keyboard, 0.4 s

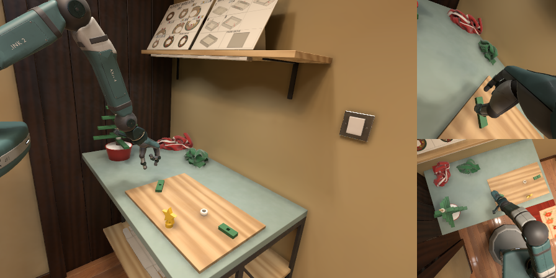R -216 418 892, 2 100 -2, 65 0 76, 23, tips 15 20 124, 15 73 126, 7 44 74. Base. Camera 520, 2 30 95, 100 -8 0

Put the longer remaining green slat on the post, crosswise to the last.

> d9 f15 s14 i9 e18 j7
